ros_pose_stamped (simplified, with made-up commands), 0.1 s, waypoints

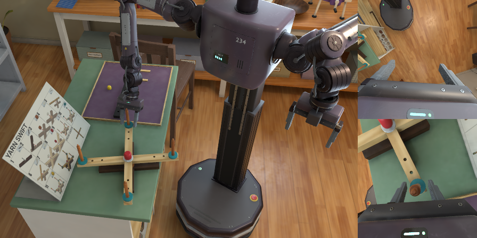R 304 -378 903, 43 14 -89, 30 -95 0, 52. L 331 359 1328, 0 0 -100, 0 100 0, 110. Base. Camera 1098 418 2084, -58 -38 -72, -56 83 1
right_pose: {position: {x: 0.3042, y: -0.3782, z: 0.9031}, orientation: {x: -0.961, y: -0.147, z: -0.231, w: 0.037}}
right_gripper: {position: 0.0522}
left_pose: {position: {x: 0.3307, y: 0.3593, z: 1.3285}, orientation: {x: -0.001, y: -1.000, z: 0.002, w: 0.001}}
left_gripper: {position: 0.1100}
base: {forward: 0.0000, left: 0.0000, turn_left: 0.000}

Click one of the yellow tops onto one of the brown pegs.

right_pose: {position: {x: 0.3041, y: -0.3788, z: 0.9483}, orientation: {x: -0.960, y: -0.146, z: -0.234, w: 0.037}}
left_pose: {position: {x: 0.3298, y: 0.3592, z: 1.3287}, orientation: {x: -0.001, y: -1.000, z: 0.002, w: 0.001}}
base: {forward: 0.0001, left: 0.0001, turn_left: 0.000}
